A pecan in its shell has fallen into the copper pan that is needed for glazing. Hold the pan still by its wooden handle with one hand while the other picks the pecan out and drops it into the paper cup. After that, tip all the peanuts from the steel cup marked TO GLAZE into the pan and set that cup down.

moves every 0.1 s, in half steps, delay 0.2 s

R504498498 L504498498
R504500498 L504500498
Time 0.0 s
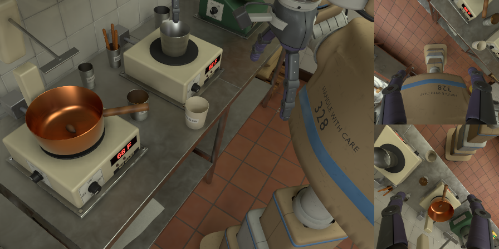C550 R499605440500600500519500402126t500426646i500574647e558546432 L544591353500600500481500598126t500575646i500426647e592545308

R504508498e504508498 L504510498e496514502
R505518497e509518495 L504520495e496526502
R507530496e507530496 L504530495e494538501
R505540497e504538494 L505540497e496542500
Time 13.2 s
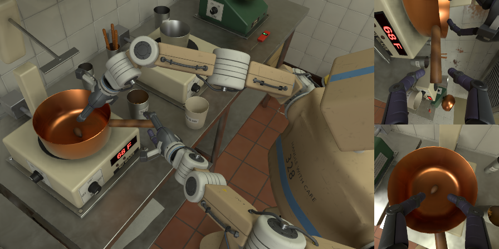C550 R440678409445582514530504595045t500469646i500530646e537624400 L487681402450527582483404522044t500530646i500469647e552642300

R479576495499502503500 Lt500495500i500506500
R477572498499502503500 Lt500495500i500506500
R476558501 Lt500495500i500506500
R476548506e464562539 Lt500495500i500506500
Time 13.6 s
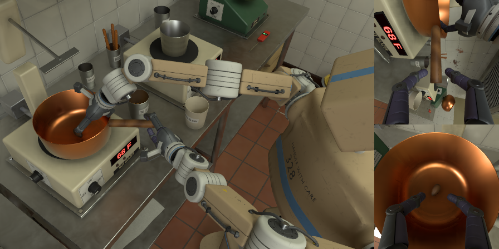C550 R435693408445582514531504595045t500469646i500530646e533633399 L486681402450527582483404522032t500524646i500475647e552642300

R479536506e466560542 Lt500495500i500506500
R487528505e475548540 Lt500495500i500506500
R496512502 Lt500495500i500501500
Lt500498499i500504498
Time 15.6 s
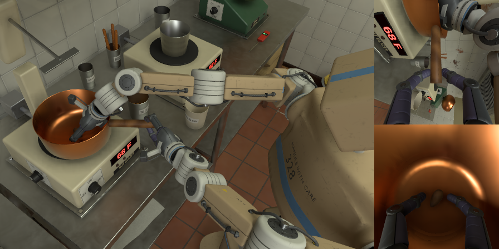C550 R430703410444582514531504595041t500471646i500529646e527643406 L486681402450527582483404522018t500516645i500482646e552642300

Rt500505500i500496500
Rt500505500i500496500
Rt500505500i500496500
Rt500505500i500496500
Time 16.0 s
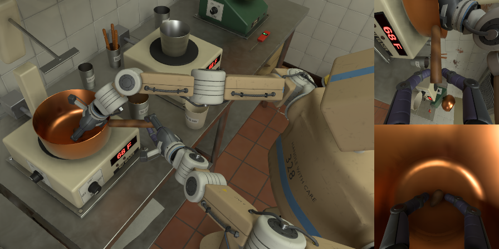C550 R430703410444582514531504595029t500478646i500523646e527643406 L486681402450527582483404522018t500516645i500482646e552642300

Rt500505500i500496500
Rt500505500i500496500
Rt500501500i500500501
Rt500504498i500494498
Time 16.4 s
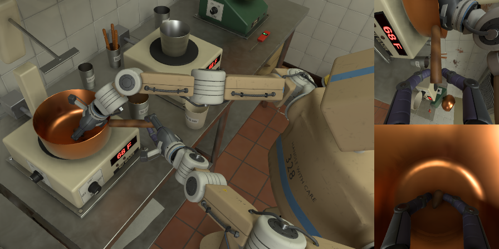C550 R430703410444582514531504595020t500483646i500520647e527643406 L487681402450527582483404522018t500516645i500482646e552642300

Rt500507496i500487495
Rt500510495i500483493
Rt500509496
Rt500509497i500485495
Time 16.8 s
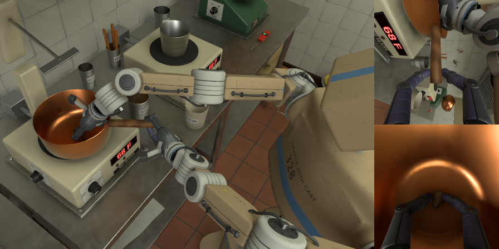C550 R430703410444582514531504595017t500485645i500518646e527643406 L486681402450527582483404522018t500516645i500482646e552642300

hold
hold
hold
Re501496502
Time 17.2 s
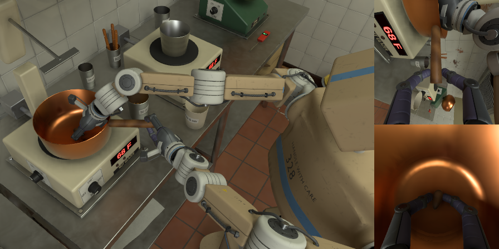C550 R430703410444582514531504595016t500485645i500518646e527643406 L487681402450527582483404522018t500516645i500482646e552642300

Re504490498
Re503490501
R508492498
R520458499
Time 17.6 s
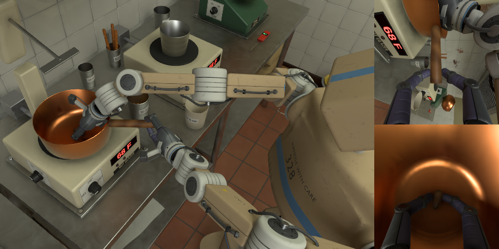C550 R430703410444582514531504595016t500485645i500518646e528641404 L487681402450527582483404522018t500516645i500482646e552642300

R535420498
R544396498
R550392501
R559408515500498496500
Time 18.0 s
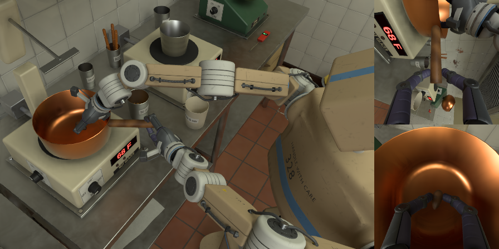C550 R435689410444581514531505595016t500485645i500518646e534629401 L486681402450527582483404522018t500516645i500482646e552642300

R572422531500494491500
R583450547499492489500
R588478558500492487500e537454506
R589496564499490485500
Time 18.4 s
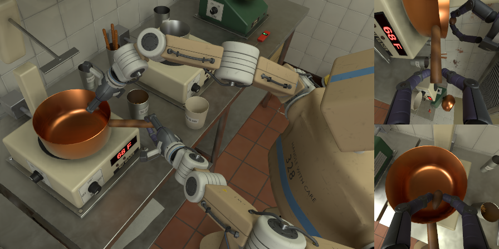C550 R447674414446583512528504596016t500485645i500518646e541619399 L486681402450527582483404522018t500516645i500482646e552642300

R590508566501488484500
R590514566501490484500
R591514563499490485500
R594518560499490485500e515476521
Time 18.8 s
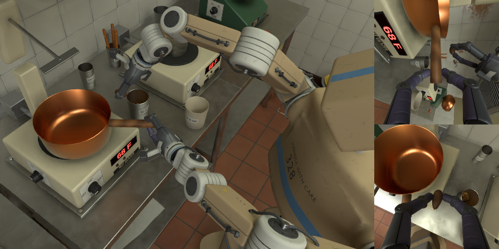C550 R467675430454589508520502598016t500485645i500518646e551609399 L487681402450527582483404522018t500516645i500482646e552642300

R594522555499490485500e515478521
R594522553502490486500e511486517
R597524549500492487500
R600528545500492487500
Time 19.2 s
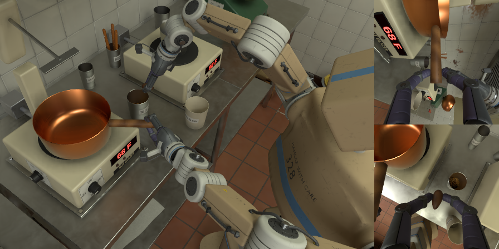C550 R487679442462592504513501599016t500485645i500518646e555604402 L487681402450527582483404522018t500516645i500482646e552642300

R598530542500492487500
R598534537501492488500
R594536535501492488500e497494520
R589540533501494488500
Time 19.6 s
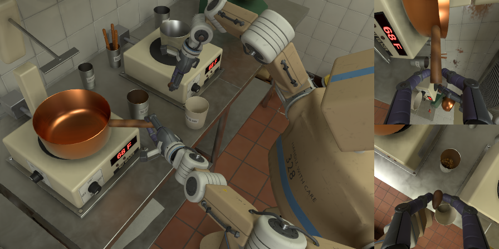C550 R507686452469595502507500600016t500485645i500518646e556602404 L486681402450527582483404522018t500516645i500482646e552642300

R581544530501494488500
R564554523500494491500
R547564516501496493500
R527570509501496493500
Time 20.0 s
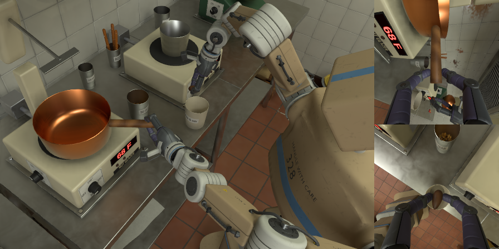C550 R524697458476597500502500600016t500485645i500518646e553602411 L487681402450527582483404522018t500516645i500482646e552642300

R512570501e452534529
R504544498
R504514498
hold
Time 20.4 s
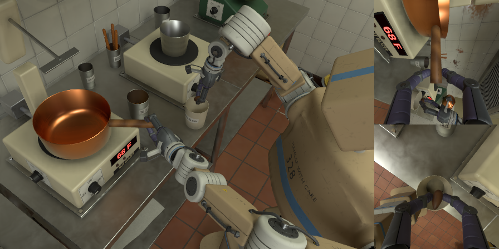C550 R527711459479598500500500600016t500485645i500518646e545608416 L486681402450527582483404522018t500516645i500482646e552642299

hold
hold
hold
R500496500
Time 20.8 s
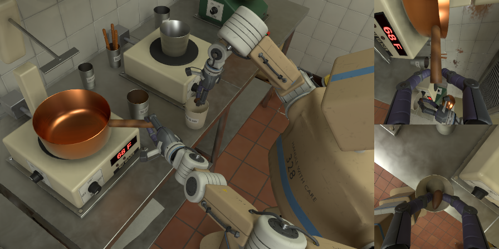C550 R527711459479598500500500600016t500485645i500518646e545608416 L486681402450527582483404522018t500516645i500482646e552642299

R497494499
hold
R501496497
hold
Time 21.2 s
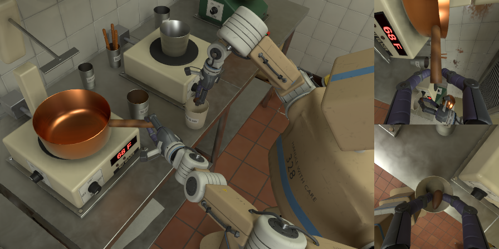C550 R526711459479598500500500600016t500485645i500518646e545608416 L486681402450527582483404522018t500516645i500482646e552642299

hold
Rt500508497i500487495
Rt500503499i500495498
Rt500499500i500501500
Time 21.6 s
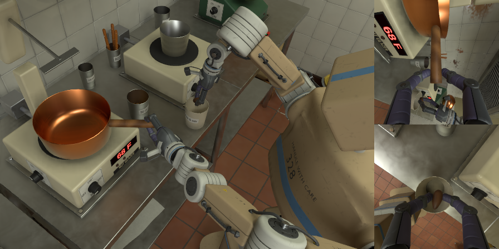C550 R526711459479598500500500600016t500485645i500518646e545608416 L486681402450527582483404522018t500516645i500482646e552642299

Rt500497500i500503500
Rt500495500i500504500
Rt500490500i500508500
Ri500506500
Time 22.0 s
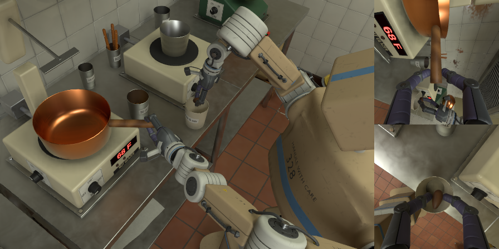C550 R526711459479598500500500600023t500482645i500521646e545608416 L486681402450527582483404522018t500516645i500482646e552642299

hold
hold
hold
hold
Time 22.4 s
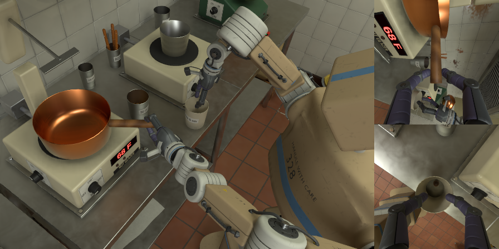C550 R526711459479598500500500600037t500473646i500527646e545608416 L486681402450527582483404522018t500516645i500482646e552642299

hold
hold
hold
R504498498
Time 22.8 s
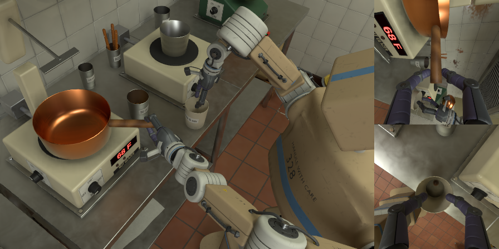C550 R526711459479598500500500600037t500473646i500527646e545608416 L486681402450527582483404522018t500516645i500482646e552642299

hold
hold
R504496498
hold
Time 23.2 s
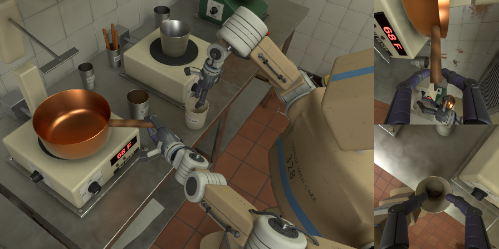C550 R526711459479598500500500600037t500473646i500527646e545608416 L486681402450527582483404522018t500516645i500482646e552642299

hold
R493464495501502515500t500489501i500510501 Lt500493497i500512496
R481438489502504530500t500477501i500522501 Lt500499500i500502500
R466448491503506537500t500471500i500529500 Lt500502500i500498500
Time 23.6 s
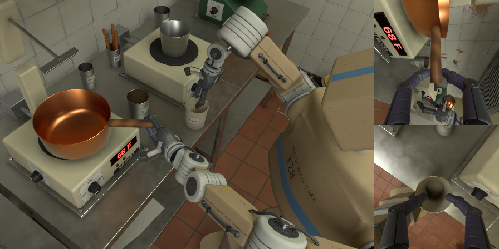C550 R525709459475597500501500600041t500471646i500528646e546607415 L486681402450527582483404522018t500516645i500482646e552642299

R453478497504506538500 L509494491t500504500i500497500
R445498499503506537500t500490499i500512499 L524486463t500509500i500494499
R445502502503506537500e486506539 L544476432t500520500i500481499
R442504501502506539500e485508555 L558470416i500483499
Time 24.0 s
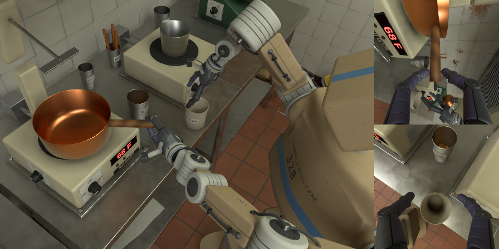C550 R515702458450587504505498600096t500443646i500556647e549604417 L488679399449527582483404522027t500521646i500478647e552640296

R441508503502506539500e472522564 L565470417i500489500
R436514511502506539500 L568470422t500504500
R431520515504506538500 L569470424
R430522516505506540500 L571472423
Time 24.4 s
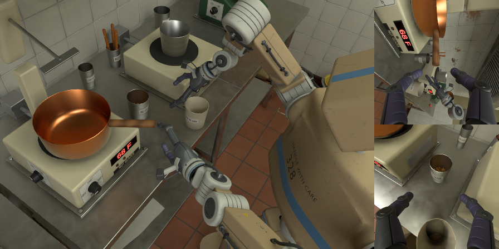C550 R501704459429570508510499600097t500443646i500557647e544607429 L501674382449527582483404521059t500538646i500462646e556629277

R438520514504506538500 L566474428e541468427
R463512510501504524500 L543482453
R487504505501502511500 L519492481
R500498500
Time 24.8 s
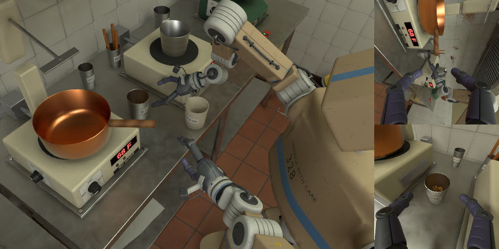C550 R488708462416552512514500599097t500443646i500557647e537618441 L513669369449527582483404521060t500538646i500462647e563624265

hold
hold
hold
R477522503
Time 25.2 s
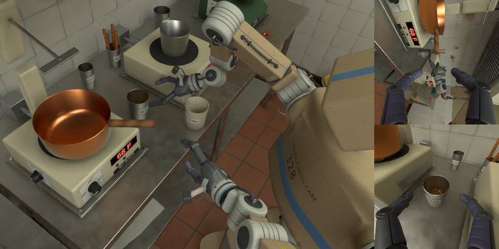C550 R487708463414550512514500599097t500443646i500557647e536620444 L513669368449527582483404522060t500538646i500462647e564623263

R449548506e453556434
R438556507e447576415
R440552506e456580415
R448544504e470572423
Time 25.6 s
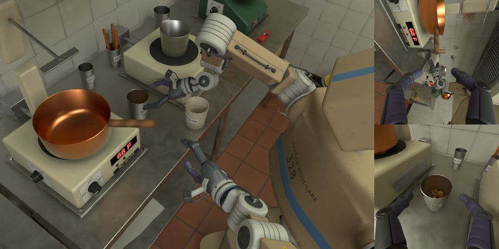C550 R478717464414550512514500599097t500443646i500557647e529630434 L513669368450527582483404522060t500538646i500462647e564623263

R453536504e481560440
R458528506e488548459
R464522505e492536475
R479512502500502500500e496520484
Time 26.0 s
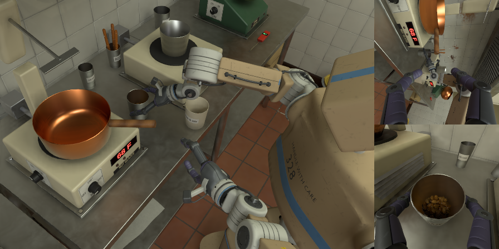C550 R467726465414550511513500599097t500443646i500557647e524643422 L513669368449527582483404522060t500538646i500462647e564623263

hold
hold
hold
Rt500508500i500495500
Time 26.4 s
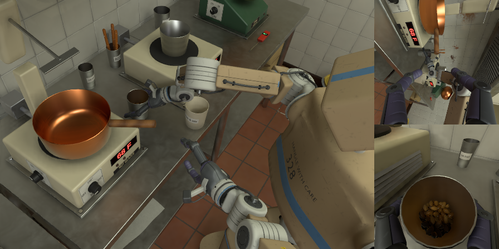C550 R464728466414550512514500599097t500443646i500557647e524646420 L513669368449527582483404522060t500538646i500462647e564623263

hold
Rt500506500i500495500
Rt500501500i500495500
Ri500495500
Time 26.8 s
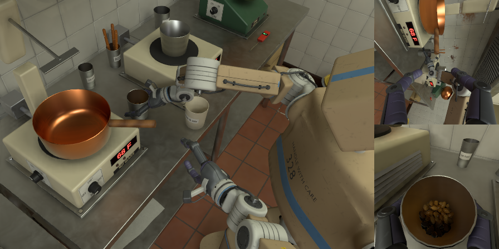C550 R464728465414550512514500599086t500450646i500552647e524646420 L513669368450527582483404522060t500538646i500462647e564623263

Rt500501500i500495500
Rt500502500i500495500
Rt500504500i500495500
Ri500495500
